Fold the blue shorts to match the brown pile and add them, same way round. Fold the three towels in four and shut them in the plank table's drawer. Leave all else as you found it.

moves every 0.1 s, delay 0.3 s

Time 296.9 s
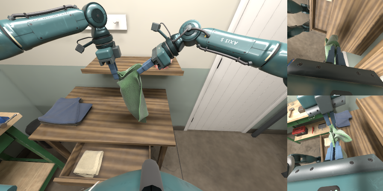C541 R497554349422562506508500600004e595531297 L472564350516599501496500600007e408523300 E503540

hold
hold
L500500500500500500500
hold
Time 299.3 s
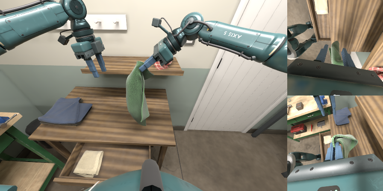C541 R499552349426567506508500600004e594528297 L454559351514599494532501595045e402524297 E503540

R500498500500500497500 L494505499502516501500
R501499500499500497500 L494508498502517501500
R501499500499500497500 L494509498501517501500
R501499500500500497500 L494511499501517501500
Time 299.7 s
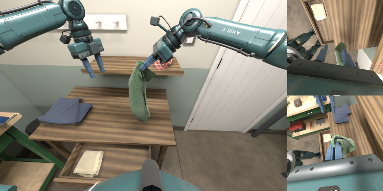C541 R499551349429570506508499600004e593526297 L451561350512599493552499585045e401525296 E503540

R501499500500500497500 L495512498502517501500
R500499500500499497500 L495514497502518501500
R500499500500499497500 L495515497502518501500
R501499500500500497500 L495516498502518501500
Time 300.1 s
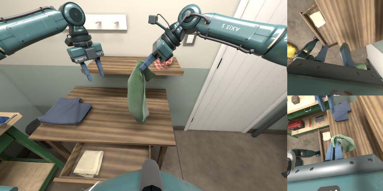C541 R500551349432573506508500600004e591524297 L449566350509599493572498569045e399527296 E503540

R501499500499500497500 L495517498502518501500
R501499500499500497500 L496518497501519501500
R501499500500500496500 L496519497501519501500e496505498
R501499500500500496500 L496519497502519501500
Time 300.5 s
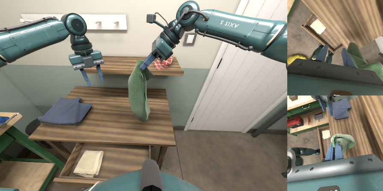C541 R500551349435576505507500600004e590523297 L447572349506600494588498548045e397531295 E503540

R500499500500499497500 L497519498502519501500
R501499500500499497500 L497520498502520501500
R501499500500500496500 L497519498502520501500
R501499500499500496500 L497517498502520501500
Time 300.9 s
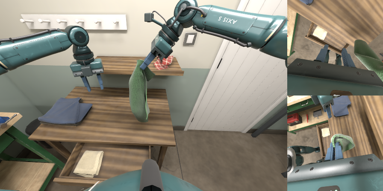C541 R500550349439579505507500600004e588521298 L445580347503600495598499521045e395534294 E503540

R501499499499500496500 L498517498502520501500
R501500500500500497500 L499516499502519501500
R501500500500499497500 L499515500502519501500
R501499500500499497500 L500513500504518498500
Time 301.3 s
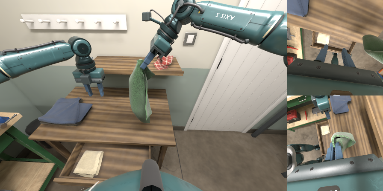C541 R501550349444583504507500600004e586519298 L444588347500600497600500491045e394537293 E503540

R500499500500500496500 L501512501506516494500e489505490
R500499499499500496500 L502511501507514491500e486506487
R501499499499500496500 L503510502508513489500e485508485
R501499500500500497500 L504510502509513488500
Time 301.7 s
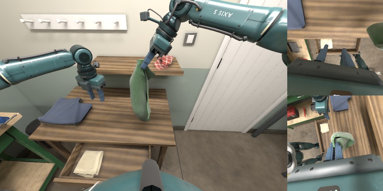C541 R501550349448585504506499600004e584517298 L444594347503600503594498466045e391540291 E503540

R501500500500499497500 L504510502509513488500
R501499500500499497500 L504509501508513488500
R501500500500500496500 L504508501508513488500
R501500500499500496500 L505508501508512488500
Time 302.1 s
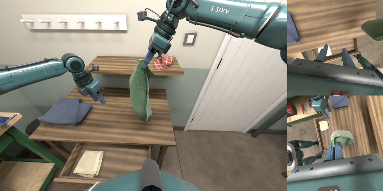C541 R501550349452588503506500600004e581516298 L445599348520597513584489447045e385544284 E503540

R501499500499500497500 L505508501508512488500
R500499500500500497500 L505508501508512489500
R501500500500500497500 L504507501508512489500
R501500500500499497500 L505506501508512489500
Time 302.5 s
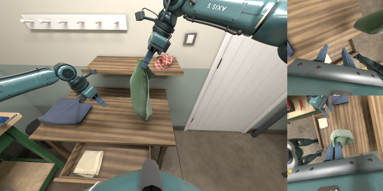C541 R502549349457590502506500600004e579515298 L447602348540590518571483431045e380548279 E503540

R501500500500499497500 L504506501508511489500
R501500500500500497500 L505506500508511490500
R501500499499500497500 L505506500508511490500
R501499499499500497500 L505505500507511490500
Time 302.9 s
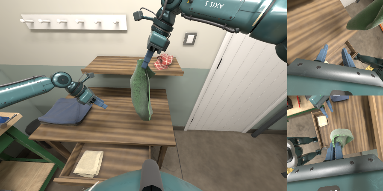C541 R502549349461592503505499600004e577513298 L449605348556580520555482418045e378553275 E503540

R500499500500500497500 L505505500507511490500
R500500500500500497500 L505504500507510491500
R501500500500499497500 L505504500507510491500
R501500500 L505504500506510491500
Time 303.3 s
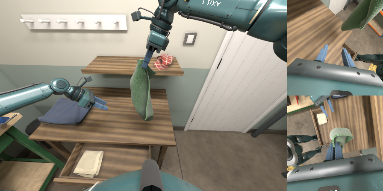C541 R502549349465594502505500600004e575512298 L451607348570569518538485409045e378557273 E503540

R500500500499500498500 L504504500506509492500e504508504
R500500500499500497500 L504503500506509492500
R501500500 L504503500506508492500
R501500500500500498500 L504503500505508493500
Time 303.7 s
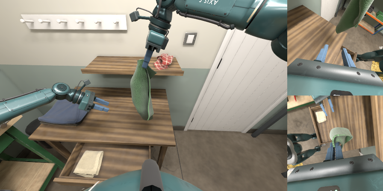C541 R502549349468595502505500600004e574512298 L453609348581558513523489403045e380561274 E503540

R501500500500500498500 L504503500505508494500
R500500500500500498500 L504502500505507494500
R500500500500500498500 L504502499505506494500
L502501499503504495500
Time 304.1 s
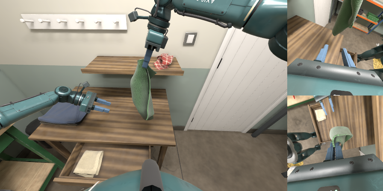C541 R503549349471596502505500600004e572511298 L455610348587548507510496401045e382566276 E503540

L501501500501502498500
hold
hold
hold
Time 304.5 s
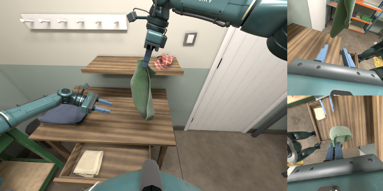C541 R503549349473596502505500600004e571511298 L456610348591542503504500400045e384569277 E503540

hold
hold
hold
hold
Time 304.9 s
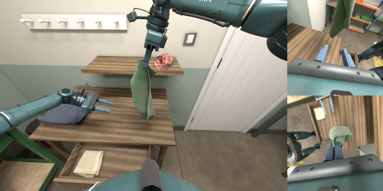C541 R503549349473596502505500600004e571511298 L456611348591542503504500400045e384569278 E503540

hold
hold
hold
hold
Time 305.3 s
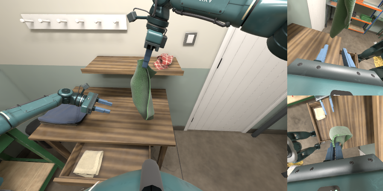C541 R503549349473596502505500600004e571511298 L456611348591542503504500400045e384568277 E503540

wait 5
R500501500499503500500 L500497498500499500500
R500502500499507499500 L500494496500498499500
R500502501500510499500 L500492494500498499500
R500502501500512500500 L500491494500498499500
R501502501500513500500 L500490494500497499500
R501503501500513499500 L501490494500497499500
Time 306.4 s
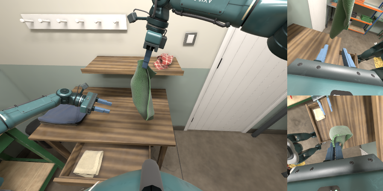C541 R503550349474596503513500599004e571510298 L456609347591542505506500400045e383568275 E503540

R500503502500514499500 L501490493500497499500
R499503502500515500500e499493497 L502490493500497499500
R500503502500516500500 L502489493500497499500
R500503501500516500500 L502489493501497499500
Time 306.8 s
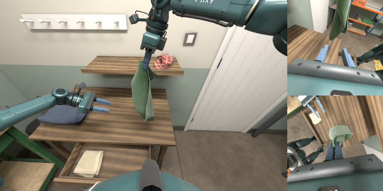C541 R503551350476597509535500594004e572509297 L456604344591540510511500401045e379565271 E503540

R500504502499516499500 L502489493501497498500
R500503502499517499500 L502489493500497498500
R500504502500518499500 L503488493500496499500
R501504502500518499500 L504487493500496499500
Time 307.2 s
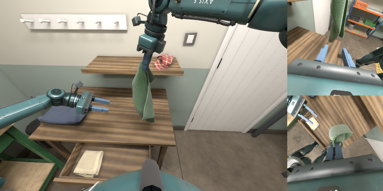C541 R503553351478597513553501585004e571507296 L457600341591539514515500401045e376563267 E503540

R501504502500518499500 L504487493500496498500
R501503502500518499500 L504488494500496498497
R500503502500519500500 L504489495500496499500
R500504502500519500500 L505488495501496499500
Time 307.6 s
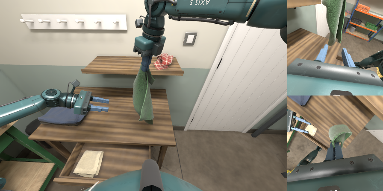C541 R503554352483597517573501568004e570505295 L459595338591537519521500402045e374560263 E503540

R501504501500519499500 L505488495501496498500
R501504501500520499500 L505488496500496498500
R500504501500520499500e489493497 L505489496500496499500
R500504502500520500500e489494497 L505489497500495499500
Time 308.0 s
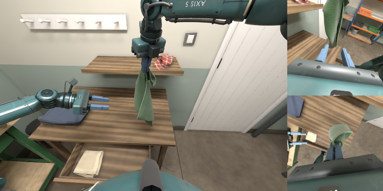C541 R503556352489597520589500546003e567503294 L461590336590535525527500404042e372558260 E503540

R501504502500519500500e490496498 L506489497500495499500
R501504502500519500500e490497498 L507489498500495500500
R501504501500520500500 L508489498500496500500
R500504501500520500500 L509490497500496499500
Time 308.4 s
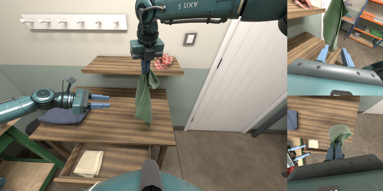C541 R503558353496597522598500519003e563501293 L463585335589534531533500406042e371555258 E503540

R501503501500519500500 L509490497501495499500
R500503501500519500500 L509491497501495500500
R501503501500519500500 L510491497500496500500
R500504501500518500500 L510491498500496500500
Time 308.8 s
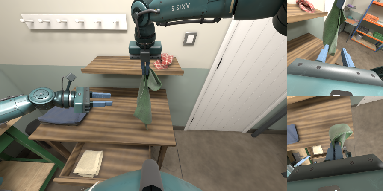C541 R503560353502598522600500491003e559500293 L467581334587533537540500408042e371554257 E503540

R500504501500517500500 L511491498500496500500
R501504501500517500500 L511491498500496499500
R501503501500517500500 L511492498500496499500e501492506
R500503500500517500500 L511492498500496499500
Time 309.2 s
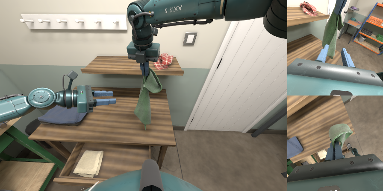C541 R504561354507598520594500466003e554500293 L471577333584533543545500411042e371552258 E503540

R500503500500516500500 L511492499500496500500
R500503500500515500500 L511494498500496500500
R500503500500514500500 L511494498500497500500
R500503501500513500500 L510494499500497499500
